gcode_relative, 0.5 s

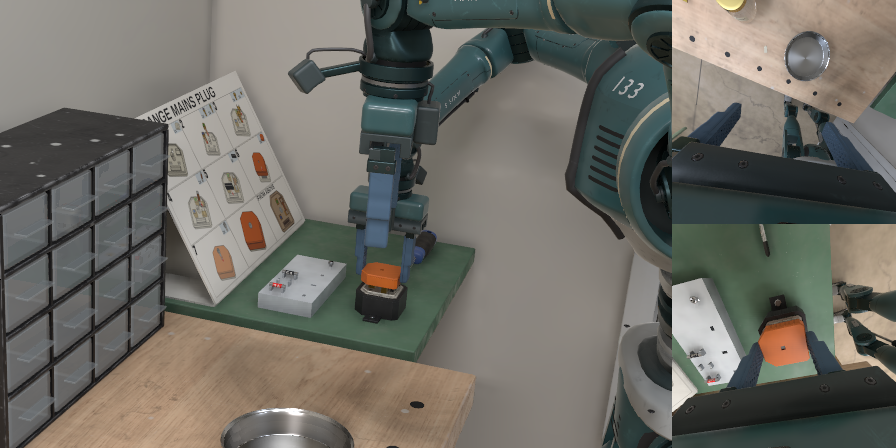R 387 -283 66, 0 0 -100, -99 17 0, 58. L 364 262 341, 0 0 -100, 0 -100 0, 110. Base. Camera 304 1292 694, 10 -94 -34, -99 -13 7

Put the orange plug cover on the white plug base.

T1 G91 G1 X-0.1 Y0.1 Z-9.1 A0.0 B0.0 C0.0 S51.7
